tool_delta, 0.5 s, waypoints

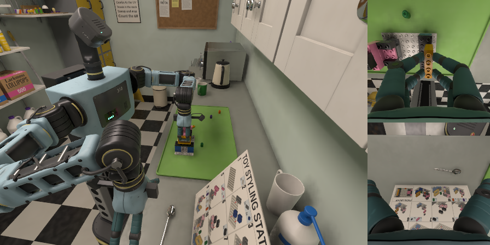R -105 414 223, 0 100 0, 12 0 99, 112, tips 19 -95 113, 19 94 113, -19 94 113, -19 -94 113. L 2 527 672, 0 100 0, -9 0 -100, 9, tips 19 12 130, 19 -13 131, -19 -13 131, -19 12 130. Base. Camera 636, 0 55 83, 100 0 0

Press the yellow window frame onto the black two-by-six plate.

R500500500500500500500i500500500m500500500r500500500 L500498500500500500491t500481491i500533479m500531481r500470482 B500500500
